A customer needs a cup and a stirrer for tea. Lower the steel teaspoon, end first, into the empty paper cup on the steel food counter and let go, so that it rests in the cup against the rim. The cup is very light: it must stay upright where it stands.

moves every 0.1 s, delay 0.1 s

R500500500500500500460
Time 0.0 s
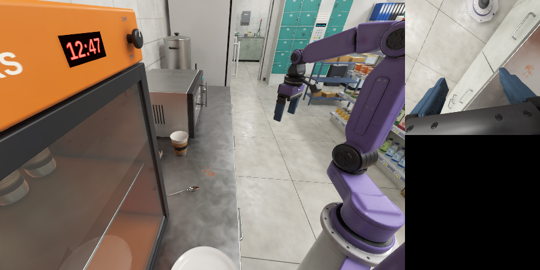C533 R582584414500600500422500438094e604508353

R491502497500498500460
R478505492500495500460
R464508486500491500500
R452511482500488500500
R447513480500487500464
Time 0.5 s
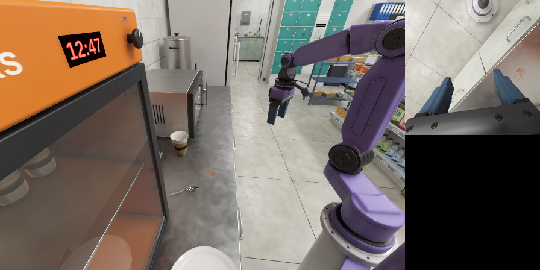C533 R567588409500600500430500428054e599509353

R446514480500487501500
R447513480500487501500
R447514480500487500500
R447515480500487500500
R447516480499486501500
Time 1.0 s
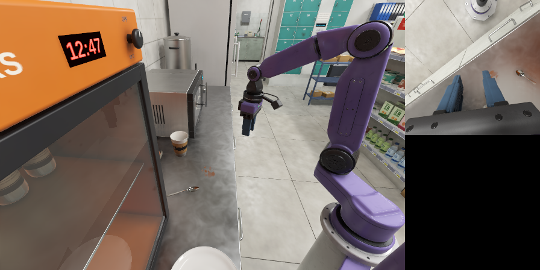C533 R537596397501600500451501413038e583510357

R448517480499486501500
R448517481500487501500
R448518481500487500500
R449520481500487500500
R449522481500487501500
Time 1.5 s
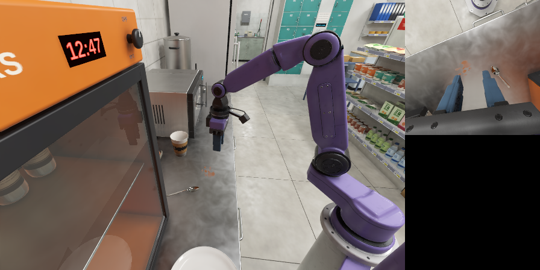C533 R508606387501600500475500403038e560515360

R449523481500487501500
R451525482500487501500
R452528482500487501500
R455532483500487501500
R458536485500487501500
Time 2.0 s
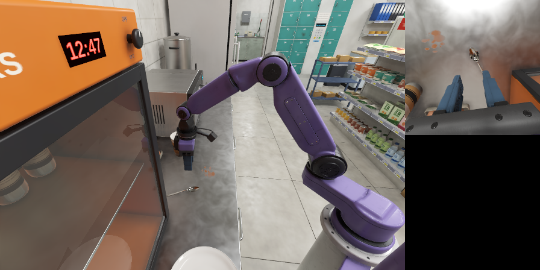C533 R481622376500600500500500400038e535528359

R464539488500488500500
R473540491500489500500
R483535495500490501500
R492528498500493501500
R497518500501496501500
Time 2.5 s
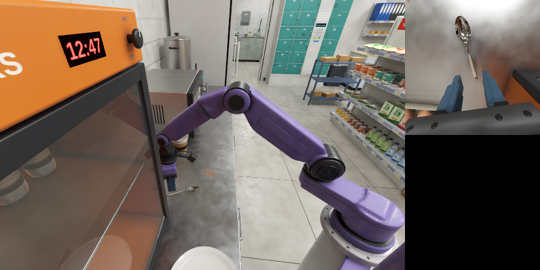C533 R468641371501600499520499402038e520544358

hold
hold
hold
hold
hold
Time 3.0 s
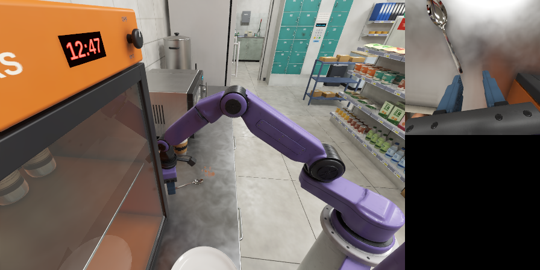C533 R468643372500600500521500402038e519544358

hold
R507498511499497500500
R513497521499494500500
R514500523500493500500
R511503518501493500500
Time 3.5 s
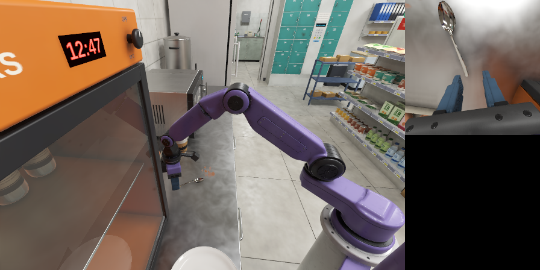C533 R472643378500600500528500404038e522543362

R507503511
R502501503500499500500
hold
R500500500
R500502500e502504502
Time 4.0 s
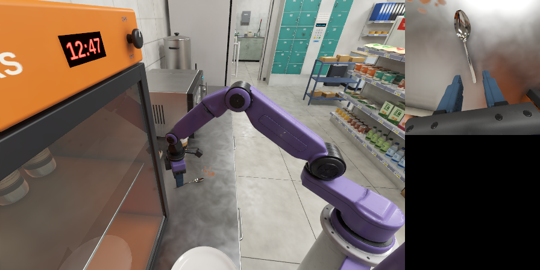C533 R474643381500600500532500405038e523544364

R500511500
R499520500
R499519499
R499514500
hold
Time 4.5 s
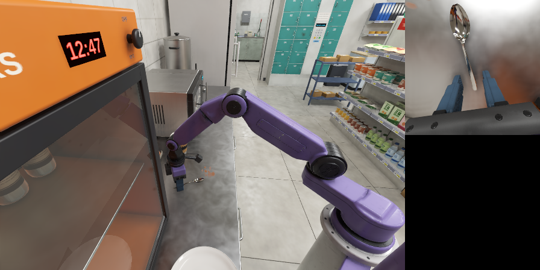C533 R474651381500600500532500405038e521549365

R500502500
hold
R500501500500500500462
hold
hold
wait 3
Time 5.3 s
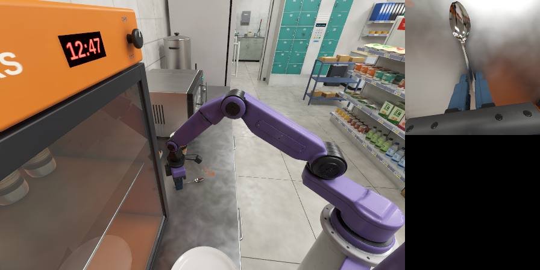C533 R473651381500600500532500405008e521549365

hold
hold
R500491500499500503500
R500478502498500506500
R499462507496500512500
R497451511493500518500
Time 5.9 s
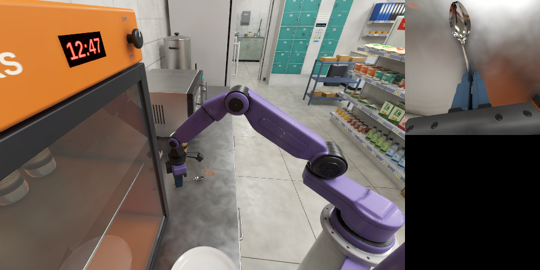C533 R473645382493600498532500405008e528542366

R496447518492500521500
R495448523493500522500
R494451528493500522500
R493453532492499521500
R492457536492499521500
